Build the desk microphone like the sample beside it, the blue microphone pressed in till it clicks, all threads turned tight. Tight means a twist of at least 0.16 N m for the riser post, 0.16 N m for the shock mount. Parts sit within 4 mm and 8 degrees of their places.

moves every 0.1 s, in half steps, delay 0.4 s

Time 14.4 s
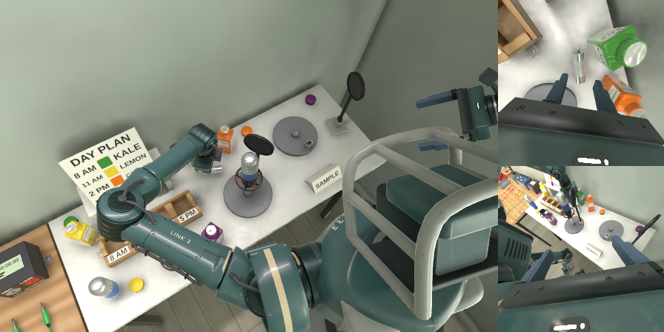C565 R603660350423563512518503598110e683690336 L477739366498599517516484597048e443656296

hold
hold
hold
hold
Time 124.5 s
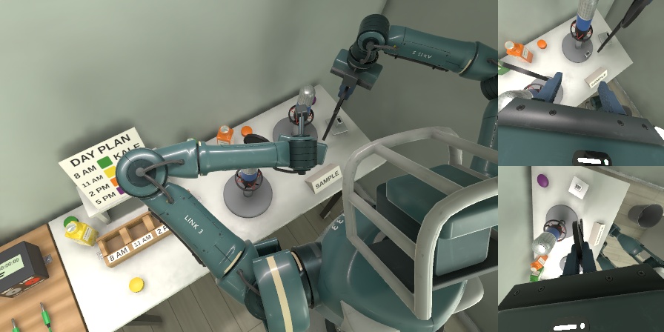C565 R571686389500600500585500447007e642633362 L541689353517582554596498472068e457636309

R482502484500520500500
R489502491500512500500
hold
hold
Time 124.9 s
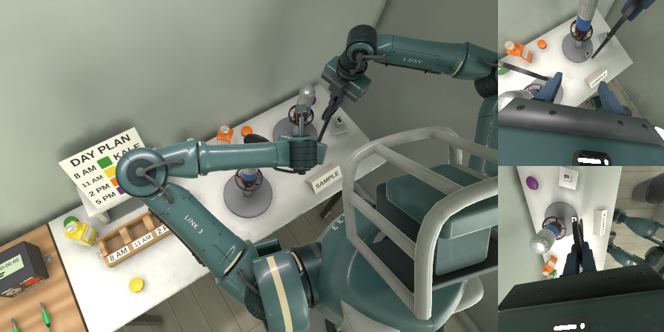C565 R564688382500600500567500426007e637631362 L541689353517582554596498472068e457636309

R500498500
hold
hold
hold
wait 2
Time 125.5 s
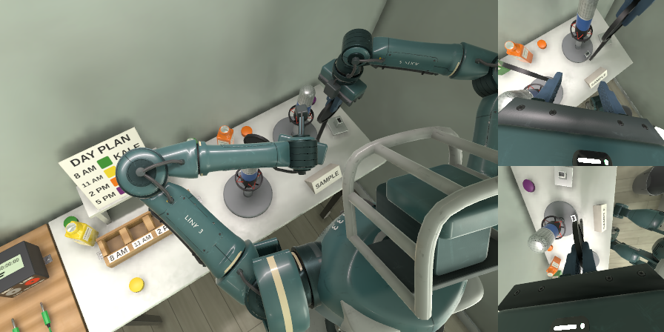C565 R563688381500600500563500422007e636631362 L541689353517582554596498472068e457636309

R498500506
R497500513
R495502524
R491502531
R491506531
R493510525
R497516518
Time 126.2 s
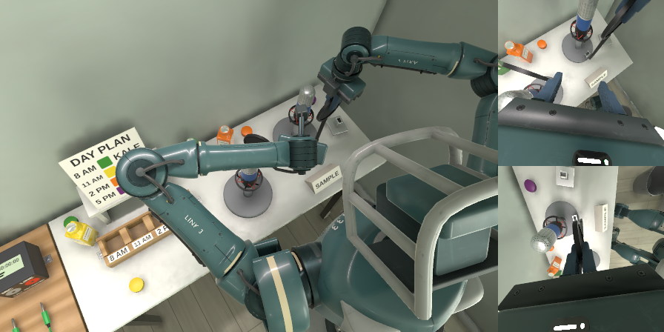C565 R562688383500600500563500423007e635631362 L541689353517582554596498472068e457636309

R498520509
R499522502
R498520499
R500516500
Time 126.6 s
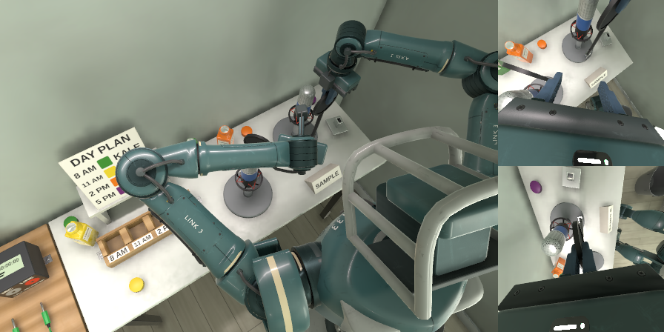C565 R561689389500600500563500423007e632633363 L541689353517582554596498472068e457636309

R500512500
hold
hold
hold
